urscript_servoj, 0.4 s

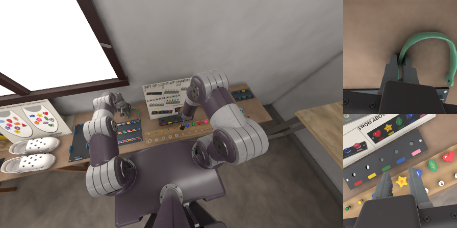R joints -6 -5 75 102 33 -18 -10, 366 -194 167, 40 -13 -91, -31 -95 0, 30. L joints 6 80 17 43 0 40 -19, 569 245 19, 0 0 -100, -22 -98 0, 11. Torso joints 812. Base. Head -13 61. Camera 7 -14 890, 47 -11 -87, -23 -97 0
servoj([-0.1101, -0.0911, 1.3176, 1.7838, 0.5821, -0.3180, -0.1664]) # right
rq_move(174) # right
servoj([0.1121, 1.3967, 0.2943, 0.7562, 0.0053, 0.6904, -0.3379]) # left
rq_move(224) # left
set_torso([0.812])
set_base([0.000, 0.000, 0.0000])
set_head([-0.2276, 1.0632])

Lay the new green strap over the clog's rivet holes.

servoj([0.1123, 1.3993, 0.2923, 0.7539, 0.0056, 0.6938, -0.3383]) # left
rq_move(245) # left
